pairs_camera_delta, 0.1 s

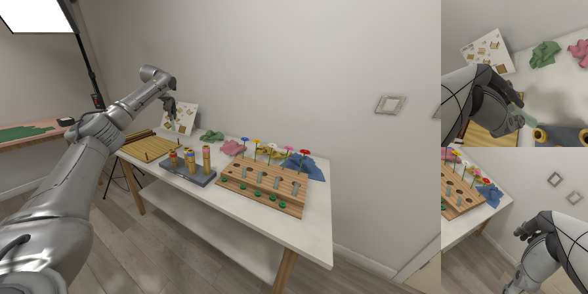R 484 85 163, 0 89 45, 36 -42 83, 104, tips 9 -10 133, 25 112 135, 7 113 135, -11 113 131. L -266 -163 806, 0 90 44, -3 44 -90, 12, tips 16 -36 134, 26 -62 135, 6 -66 135, -12 -46 60. Base. Head 21 27. Camera 522, 0 -89 -45

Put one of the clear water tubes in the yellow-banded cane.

R: position x=+0 y=+0 z=+0 | L: position x=-29 y=+36 z=+33 rotation rx=+0.5 ry=-2.3 rz=-0.9 grip=-12 thumb thumb_x=+2 thumb_y=-18 thumb_z=-7 index index_x=-3 index_y=+10 index_z=-4 middle middle_x=+0 middle_y=+9 middle_z=-4 ring ring_x=+0 ring_y=+0 ring_z=+0 | base forward=+0 left=+0 turn_left=+0.0
